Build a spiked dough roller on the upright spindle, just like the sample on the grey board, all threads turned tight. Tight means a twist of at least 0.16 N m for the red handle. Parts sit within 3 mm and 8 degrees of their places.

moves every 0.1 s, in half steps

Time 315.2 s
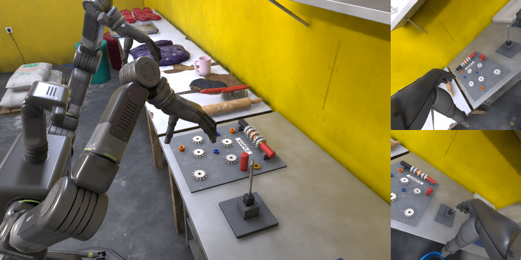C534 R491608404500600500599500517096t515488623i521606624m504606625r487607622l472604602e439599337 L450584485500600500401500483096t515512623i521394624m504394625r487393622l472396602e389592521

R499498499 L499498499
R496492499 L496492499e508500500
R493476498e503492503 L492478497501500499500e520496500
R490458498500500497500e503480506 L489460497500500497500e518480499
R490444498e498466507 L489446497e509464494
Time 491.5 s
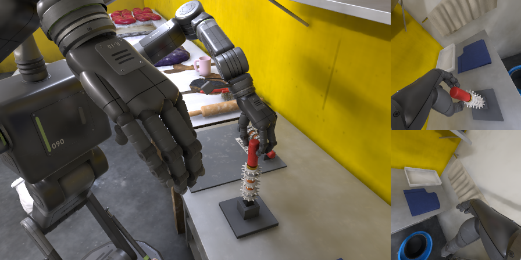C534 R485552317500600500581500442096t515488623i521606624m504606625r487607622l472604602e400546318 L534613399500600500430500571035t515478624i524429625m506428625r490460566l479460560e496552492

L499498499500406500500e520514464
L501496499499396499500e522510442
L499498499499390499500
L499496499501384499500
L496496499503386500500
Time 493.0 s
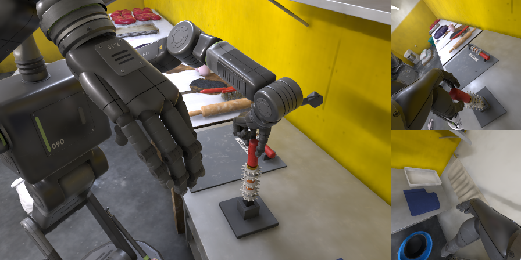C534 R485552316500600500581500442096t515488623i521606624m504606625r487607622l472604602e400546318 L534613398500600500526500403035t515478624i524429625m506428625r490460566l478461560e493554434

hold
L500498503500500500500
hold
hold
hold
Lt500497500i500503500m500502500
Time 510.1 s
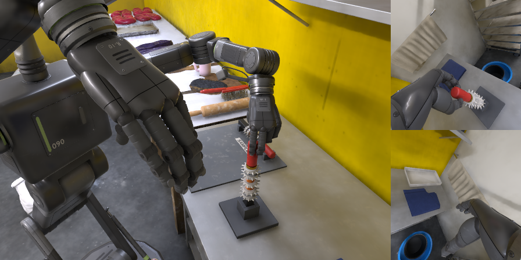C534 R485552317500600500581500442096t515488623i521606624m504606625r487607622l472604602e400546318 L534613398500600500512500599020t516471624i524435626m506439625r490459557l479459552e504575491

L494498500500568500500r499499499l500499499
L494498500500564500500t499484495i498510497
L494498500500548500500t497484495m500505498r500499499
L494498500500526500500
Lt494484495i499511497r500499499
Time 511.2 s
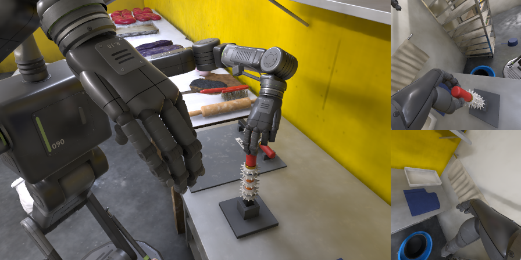C534 R485552317500600500581500442096t515488623i521606624m504606625r487607622l472604602e400546318 L534613398500600500546500589021t519472625i524433626m506439625r490457556l478458551e507577482

L497498500500472500500t500502500i499498500m500498500
L497498500500456500500t500502500i500498500m500497500e490492538
L497496500499440499500t499505500i500495500m500492500r500501502l500501501
L497496500499432499500t498504500i500497500r500502504l500501504
L496496501499452499500t497503500i500499500m500494501r500503504l500501503
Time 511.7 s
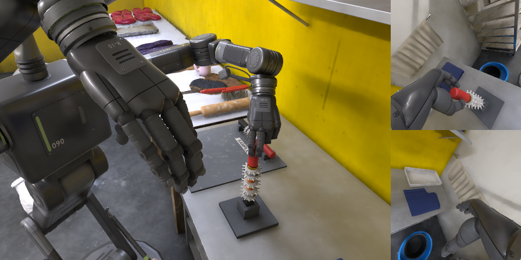C534 R485552317500600500581500442096t515488623i521606624m504606625r487607622l472604602e400546318 L534614398500600500507500600033t518477625i523428626m506431625r490459558l478459553e505576491

Lr500501506l501501505
L497498497500496500500t498500500
L497498497r500500502l500500503
Lr500500502l500500502
Lt500494500i500506500m500505500r500500503l500501502
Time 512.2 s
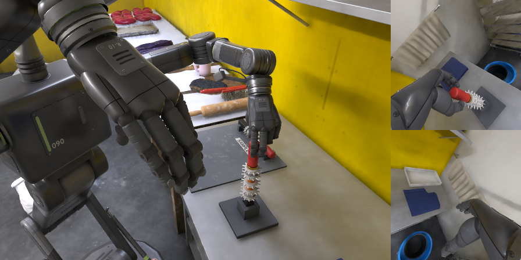C534 R485552317500600500581500442096t515488623i521606624m504606625r487607622l472604602e400546318 L534614398500600499498501600034t515478625i523429626m506428625r490460564l478460558e504575492

hold
Lt500495500i500506500m500505500
Lt500495500i500506500m500505500
Lt499500500i500502500m500505500
Lt500495499i500504499m500503499
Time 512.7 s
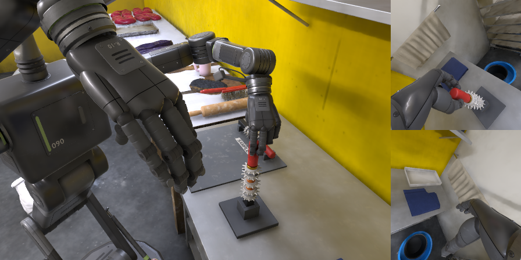C534 R485552317500600500581500442096t515488623i521606624m504606625r487607622l472604602e400546318 L534613398500600499498501600023t515473625i524436626m506436626r490460566l478461559e504575492

Lt501482495i499509497m500507497r500500498l501499498
Lt503471489i498514495m500511494r500500497
L497498500500512500500t502477492i498511496m500509496r500500497l501499497
L497498500500532500500i498511496r500500497e506500480
L499498499500536500500i498512496m500510496r500500497l500500498
L499498499500522500500t501478492i498513496r500500497l500500498
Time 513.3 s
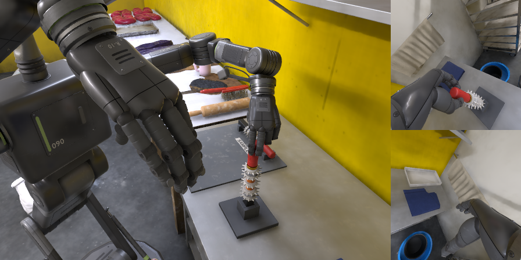C534 R485552317500600500581500442096t515488623i521606624m504606625r487607622l472604602e400546318 L534613398500600499514501599020t518470624i523435626m506436625r490460562l479460556e505575490

L496498499500508500500t499475491i498515495m500511495r500500497l500500498
Lt499472489i498517494m499512495r500500497l500499498
Lt499471488r500499497l500499498
Ll500499498
Lt499471488l500499498
Lm501512494r499499499
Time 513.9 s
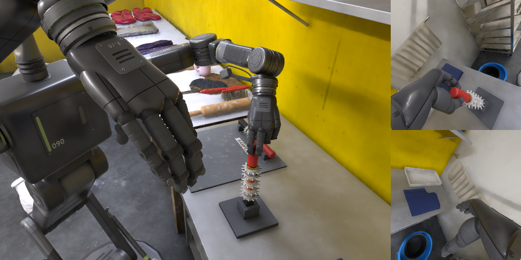C534 R485552317500600500581500442096t515488623i521606624m504606625r487607622l472604602e400546318 L534614398500600499517501599019t518470624i524436626m505437625r490459557l478458551e505576489

L497496497
hold
Lt498472488r500498499
hold
L496498499
L496498499500504500500
L496496499500522500500
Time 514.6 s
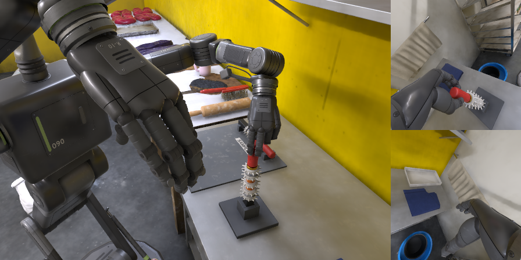C534 R485552317500600500581500442096t515488623i521606624m504606625r487607622l472604602e400546318 L534614398499600499517501598019t518470624i524436625m506436625r490457556l478458551e505576489

L496496499500538500500
L496496499500534500500
Lt495472489m500512495
hold
hold
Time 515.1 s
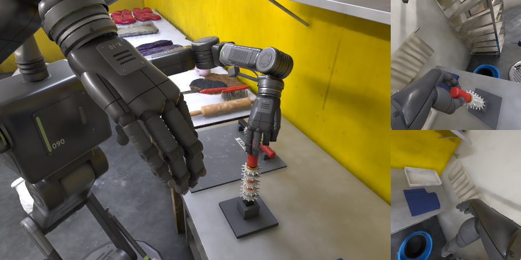C534 R485552317500600500581500442096t515488623i521606624m504606625r487607622l472604602e400546318 L534614398499600499535501594019t520470624i524436626m506437624r490457556l478458551e506577485

Lt493471488m500511495
L496496499500504500500
L496498499500522500500
L496498499501538499500
L496496499500532500500t492472488
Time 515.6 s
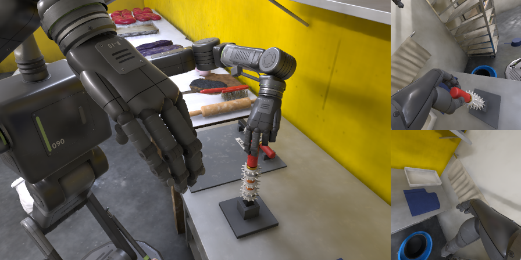C534 R485552317500600500581500442096t515488623i521606624m504606625r487607622l472604602e400546318 L534614398499600500546501589019t520470624i524436625m506437625r490457556l478458551e507577481

L496496499500516500500
hold
Lt491471488
hold
hold
Lt490472488
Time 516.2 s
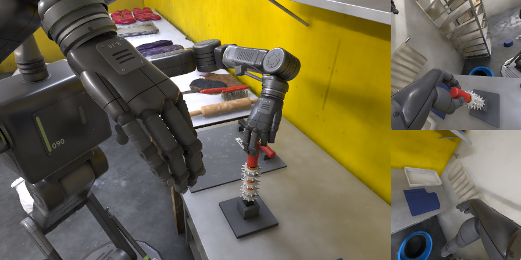C534 R485552317500600500581500442096t515488623i521606624m504606625r487607622l472604602e400546318 L534614398499600500551501586019t520470624i524436625m506437625r490457556l478458551e507578480

hold
hold
L496496499500516500500t489472488
L496496499500528500500
L496496499500524500500e503494472
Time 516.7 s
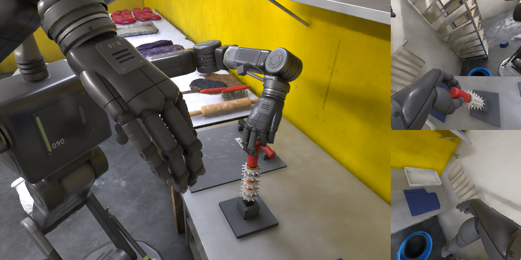C534 R485552317500600500581500442096t515488623i521606624m504606625r487607622l472604602e400546318 L534614398499600500558501581019t519470624i524437625m505437625r490457556l478458551e508578477

hold
hold
Lt488472488i498515495
hold
L496496499499506499500
L496496499499514499500
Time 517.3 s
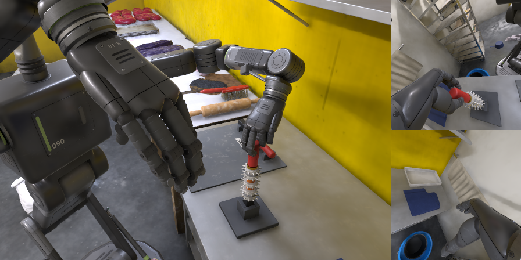C534 R485552317500600500581500442096t515488623i521606624m504606625r487607622l472604602e400546318 L534614398499600499562501579018t519470624i525438625m505437625r490457556l478458551e508577476

L496496499500516500500
hold
L497496497501506499500
Lt489472488i498510496m501514494
hold
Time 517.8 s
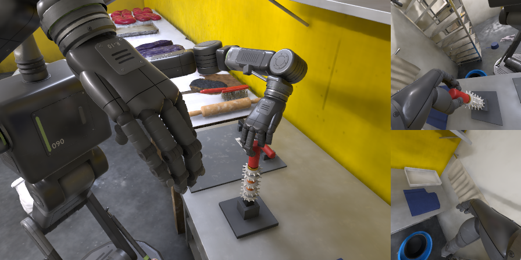C534 R485552317500600500581500442096t515488623i521606624m504606625r487607622l472604602e400546318 L534613398499600500567501574017t516469624i524441624m506435625r490457556l478458551e508577474

L497496500t496480493i498507498m500512496
L499496499500500500500t499494498i500500501m499505498
L499496499500498500500t502501500i501497501m499501499
L497496497500494500500t502502500i501496500m499500499
L499496499501490499500t501502500i500495500m499499500
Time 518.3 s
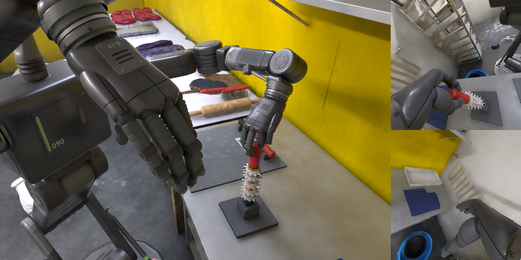C534 R485552317500600500581500442096t515488623i521606624m504606625r487607622l472604602e400546318 L534613398499600499566501575020t516471624i525441624m506433625r490457556l478458551e508577474

L497496500501488499500t500502500i500496500m500498500
L496494501499486499500t500505500i500492501m500495500r500501501l500501501
L496478501500484500500t499511500i500487501m501490500r500501502l500500503
L497460500500482500500t499515500i500483501m501486500r500502506l501502505
L497442500500478500500t499514500i499484500m501487500r500501504l500501503
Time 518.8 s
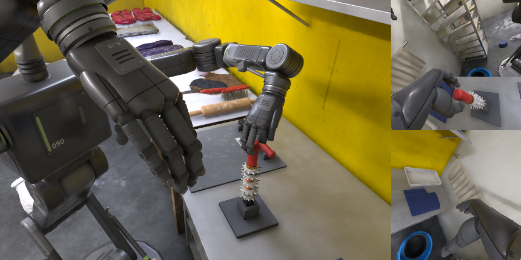C534 R485552317500600500581500442096t515488623i521606624m504606625r487607622l472604602e400546318 L534610398499600500556500583044t515483624i525425625m506422625r490458559l478459554e507576477

L496436501500470500500m500493500r500503504l501502504e490470521
L487438504500464500500r500502503l501501504e487468532
L476446507500462500500r500501503l501501503
L469458511500462500500l500500502
L464466512500460500500r500499502
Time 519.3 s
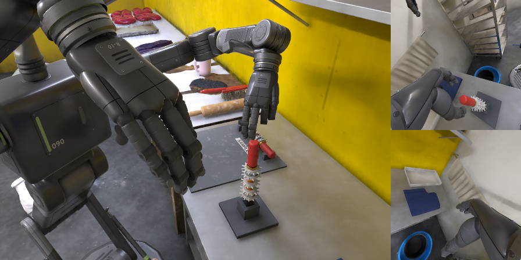C534 R485552317500600500581500442096t515488623i521606624m504606625r487607622l472604602e400546318 L531597399499600500532501595061t515491624i524415625m506415625r490461564l479461559e505569486

L464476512500460500500
L463478511500458500500
L463478511500460500500
L462476512500462500500e480480536
L462476512500476500500
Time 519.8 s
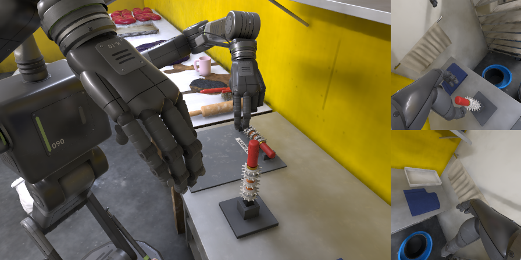C534 R485552317500600500581500442096t515488623i521606624m504606625r487607622l472604602e400546318 L522591402500600499495501600062t515491624i524415625m506415625r490460566l478461560e500566496

L463478514500488500500
L474486508
hold
hold
hold
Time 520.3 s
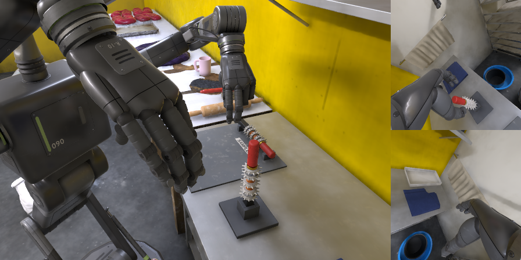C534 R485552317500600500581500442096t515488623i521606624m504606625r487607622l472604602e400546318 L518588404500600499490501599062t515491624i524415625m506415625r490460566l478461560e498565499

hold
hold
hold
hold
hold
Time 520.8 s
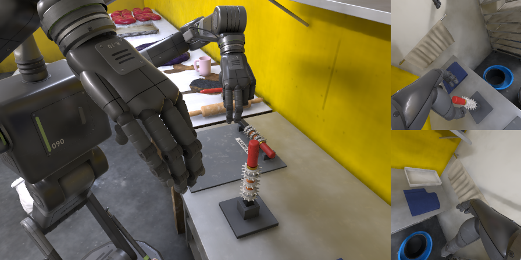C534 R485552317500600500581500442096t515488623i521606624m504606625r487607622l472604602e400546318 L518588404500600499490501599062t515491624i524415625m506415625r490460566l478461560e498565499

hold
hold
hold
hold
hold
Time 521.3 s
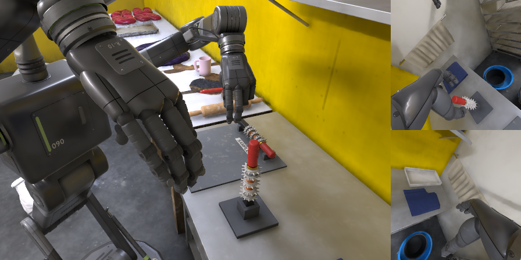C534 R485552317500600500581500442096t515488623i521606624m504606625r487607622l472604602e400546318 L518588404500600499490501599062t515491624i524415625m506415625r490460566l478461560e498565499

done
